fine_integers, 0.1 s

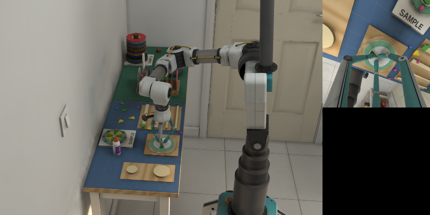R 429 37 798, 1 -9 -100, 7 -99 9, 13, tips 0 -13 200, 11 6 199, -11 7 199. Base. Camera 109 1666 2099, 16 -81 -56, -98 -20 0
42934,3738,79778,30475,1008,65,1261,0,-1289,19954,1072,596,19914,-1119,652,19910,0,0,0

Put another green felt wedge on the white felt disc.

43260,3474,80384,30406,740,59,1659,0,-1589,19954,1372,796,19914,-1419,753,19910,1,-1,1
